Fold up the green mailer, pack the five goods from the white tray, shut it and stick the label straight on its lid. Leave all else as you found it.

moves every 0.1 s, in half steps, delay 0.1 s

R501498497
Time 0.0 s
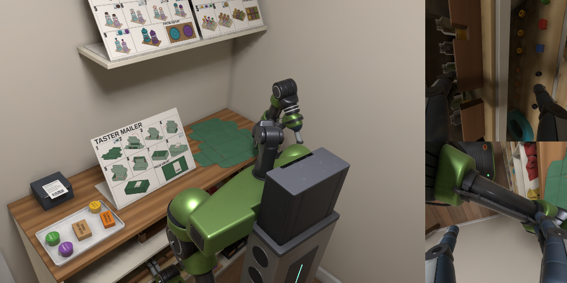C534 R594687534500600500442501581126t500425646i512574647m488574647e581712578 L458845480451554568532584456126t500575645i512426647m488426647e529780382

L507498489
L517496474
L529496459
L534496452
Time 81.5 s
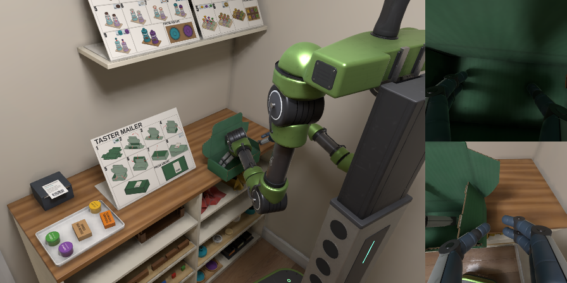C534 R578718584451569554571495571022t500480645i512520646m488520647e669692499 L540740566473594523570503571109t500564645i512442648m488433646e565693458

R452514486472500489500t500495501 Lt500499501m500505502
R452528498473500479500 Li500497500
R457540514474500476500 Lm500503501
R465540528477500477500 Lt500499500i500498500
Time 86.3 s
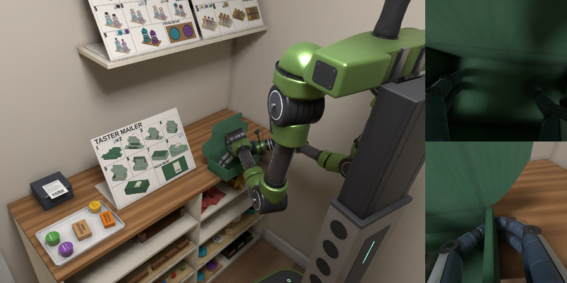C534 R560737596439553559571503571005t500483643i512506645m488506646e660693511 L540740566473594523570503571112t500564646i512437646m488434645e565693458

hold
Rt500502499
Ri500496499m500493498
hold
R494508494t500501500i500498499m500497499
R494498494505500504500t500500501i500500499m500500499
R494486494502500503500t500499500i500501499m500501499
R496476493501500502500t500497500i500502500m500502500
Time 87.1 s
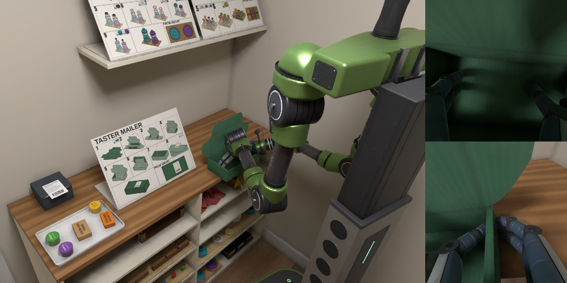C534 R560737595439554558570503571008t500483644i512508646m488508646e660693510 L540740566474594523570503571112t500564646i512437646m488434645e565693458

R499464491498500497500t500496500i500503500m500503500 L499522494498500504500
R506456487489498486500t500492501i500511500m500510500 L498514492501500506500
R511454484481498476500i500515500m500515499 L498508492502500508500
R516454484476500472500t500496501i500515500m500515499 L499502494505500509500
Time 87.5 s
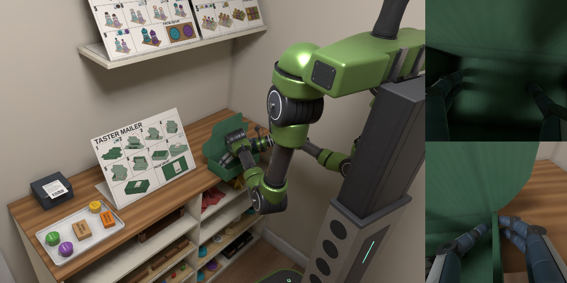C534 R560731593442560555570502572023t500476644i512517646m488517647e661693510 L540740566472593524570503571113t500566645i512437646m488435646e565693457

R518454483474500469500t500500501i500507501m500507500 L499494494506502510500
R519454482472500468500i500501501 L499488494506502510500m500501501
R530456487475500470500t500496501i500503501m500503501 L500484500510500513500
R547462497478502476500m500503500 L504486514516498516500t500501500
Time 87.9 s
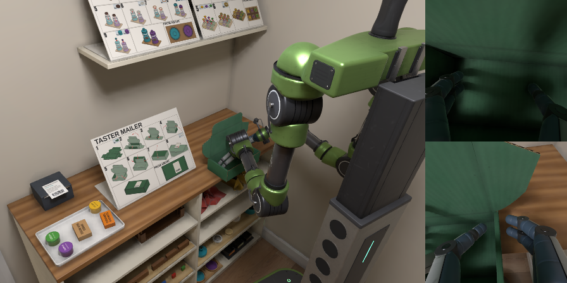C534 R563725591452574546570501571031t500476645i512524647m488524646e659693512 L539739565468591526570505571111t500564646i512437646m488436647e566693455

R563468509482502481500i500504500 L505490525523494519500t500501500
R572474515484500484500 L505494532527494521500
R576476518485500483500 L504496535528492520500
R574476519486500485500 L503498536529492522500
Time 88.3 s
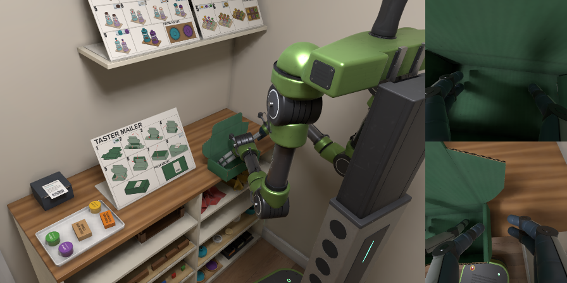C534 R573720592460583538570501571039t500471646i512528647m488527646e657693515 L540737569458583536568503573112t500565646i512437646m488437647e567693452

R560480515487500487500 L499498533525494518500
R538486510 L492498526
L483498526
L470498532
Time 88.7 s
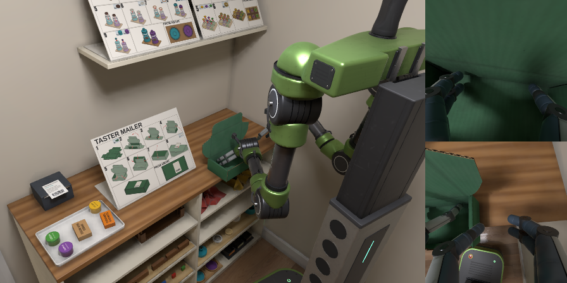C534 R582717595466588533570501571039t500471646i512528647m488528646e656692518 L539737575450575543565500576112t500565646i512437646m488437647e567693451

L460498538
L456500543500498500500
R501500497 L454500544
L454500544
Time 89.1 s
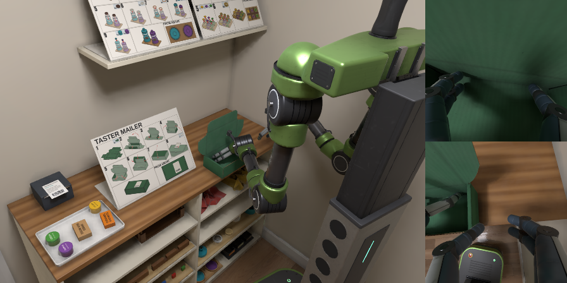C534 R582717595466588533570501571039t500471646i512528647m488528646e656692518 L533737581449574544565500576112t500565646i512436646m488437647e566693457

L470484527
L499458498
L526436473
L538428461
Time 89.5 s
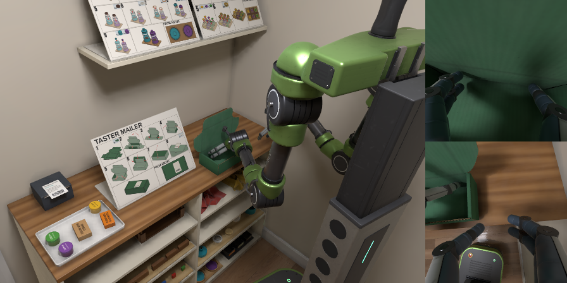C534 R582717595466588533570501571039t500471646i512528647m488528646e656692518 L529733585449574543565500576112t500565646i512436646m488437647e564692463

L539428460
L536428462
L530442468
R500500500 L519462482
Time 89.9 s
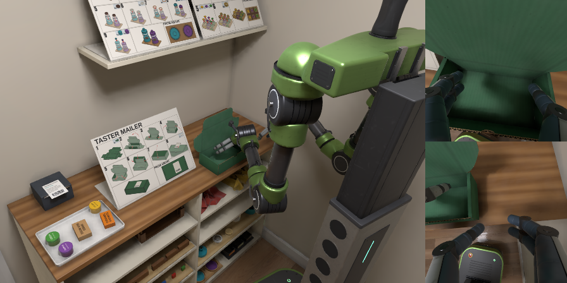C534 R582717594466588533570501571039t500471646i512528647m488528646e656692518 L535722579449574544565500576112t500565646i512436646m488437647e566693457

hold
hold
hold
L501498497
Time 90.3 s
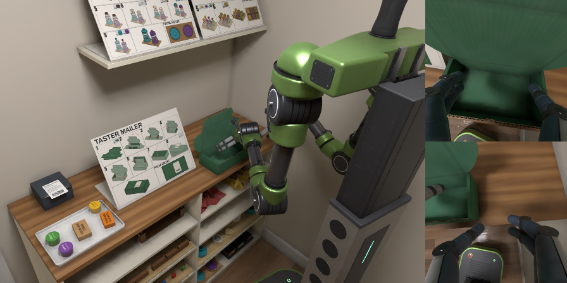C534 R582717595466588533570501571039t500471646i512528647m488528646e656692518 L537718577449574543565500576112t500565646i512436646m488437647e566693456

hold
hold
hold
R502498496 L502498496
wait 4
